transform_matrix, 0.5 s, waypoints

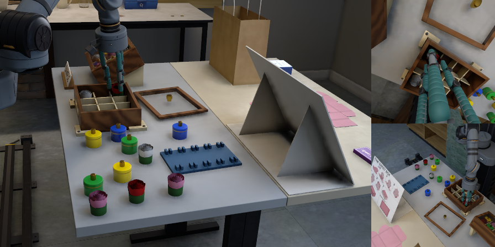R 464 276 881, 11 12 -99, 96 -25 8, 38. Base. Camera 231 -1197 1435, 28 86 -42, 96 -29 5
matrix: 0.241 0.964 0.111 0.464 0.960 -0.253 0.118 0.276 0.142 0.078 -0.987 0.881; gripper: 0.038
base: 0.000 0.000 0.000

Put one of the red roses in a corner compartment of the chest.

matrix: 0.241 0.964 0.110 0.465 0.960 -0.254 0.120 0.278 0.144 0.077 -0.987 0.859; gripper: 0.036
